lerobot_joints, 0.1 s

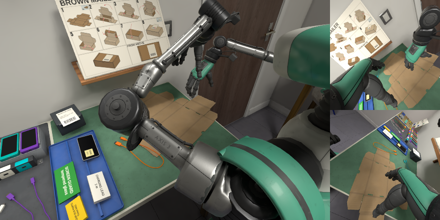R joints 92 39 -74 85 105 -82 -44, 523 -104 1018, 0 -14 -99, 2 99 -14, 96, tips 15 -12 123, 21 106 124, 4 106 125, -13 107 122, -28 104 102. L joints 107 28 -62 107 71 -110 69, 459 38 1198, 0 0 -100, -100 0 0, 96, tips 15 12 123, 21 -106 124, 4 -106 125, -13 -107 122, -28 -104 102. Torso joints 250. Base. Camera -13 419 1502, 66 -39 -64, -52 -85 -2
{"right_j1.pos": 91.9, "right_j2.pos": 39.2, "right_j3.pos": -73.7, "right_j4.pos": 85.1, "right_j5.pos": 104.7, "right_j6.pos": -81.7, "right_j7.pos": -43.5, "right_grip.pos": 100, "right_thumb_x.pos": 14.9, "right_thumb_y.pos": -12.0, "right_thumb_z.pos": 123.1, "right_index_x.pos": 21.1, "right_index_y.pos": 105.7, "right_index_z.pos": 124.2, "right_middle_x.pos": 3.9, "right_middle_y.pos": 106.3, "right_middle_z.pos": 125.3, "right_ring_x.pos": -12.5, "right_ring_y.pos": 106.7, "right_ring_z.pos": 121.6, "right_little_x.pos": -28.2, "right_little_y.pos": 104.4, "right_little_z.pos": 102.2, "left_j1.pos": 107.1, "left_j2.pos": 28.2, "left_j3.pos": -62.1, "left_j4.pos": 106.7, "left_j5.pos": 70.7, "left_j6.pos": -109.5, "left_j7.pos": 69.4, "left_grip.pos": 100, "left_thumb_x.pos": 15.1, "left_thumb_y.pos": 12.0, "left_thumb_z.pos": 123.1, "left_index_x.pos": 21.1, "left_index_y.pos": -105.7, "left_index_z.pos": 124.2, "left_middle_x.pos": 4.0, "left_middle_y.pos": -106.2, "left_middle_z.pos": 125.3, "left_ring_x.pos": -12.5, "left_ring_y.pos": -106.9, "left_ring_z.pos": 121.6, "left_little_x.pos": -28.1, "left_little_y.pos": -104.4, "left_little_z.pos": 102.2, "t1.pos": 250.3, "forward.pos": 0.0, "left.pos": 0.0, "turn_left.pos": 0.0}

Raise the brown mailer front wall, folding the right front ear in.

{"right_j1.pos": 91.9, "right_j2.pos": 39.4, "right_j3.pos": -73.7, "right_j4.pos": 85.4, "right_j5.pos": 104.7, "right_j6.pos": -81.7, "right_j7.pos": -43.4, "right_grip.pos": 100, "right_thumb_x.pos": 14.9, "right_thumb_y.pos": -12.0, "right_thumb_z.pos": 123.1, "right_index_x.pos": 21.1, "right_index_y.pos": 105.6, "right_index_z.pos": 124.3, "right_middle_x.pos": 3.9, "right_middle_y.pos": 106.3, "right_middle_z.pos": 125.3, "right_ring_x.pos": -12.6, "right_ring_y.pos": 106.7, "right_ring_z.pos": 121.6, "right_little_x.pos": -28.2, "right_little_y.pos": 104.3, "right_little_z.pos": 102.2, "left_j1.pos": 107.2, "left_j2.pos": 28.1, "left_j3.pos": -62.0, "left_j4.pos": 106.8, "left_j5.pos": 70.7, "left_j6.pos": -109.6, "left_j7.pos": 69.6, "left_grip.pos": 100, "left_thumb_x.pos": 15.1, "left_thumb_y.pos": 12.0, "left_thumb_z.pos": 123.1, "left_index_x.pos": 21.1, "left_index_y.pos": -105.7, "left_index_z.pos": 124.2, "left_middle_x.pos": 4.0, "left_middle_y.pos": -106.2, "left_middle_z.pos": 125.3, "left_ring_x.pos": -12.5, "left_ring_y.pos": -106.9, "left_ring_z.pos": 121.6, "left_little_x.pos": -28.1, "left_little_y.pos": -104.4, "left_little_z.pos": 102.2, "t1.pos": 250.3, "forward.pos": 5.4, "left.pos": -4.2, "turn_left.pos": 0.0}
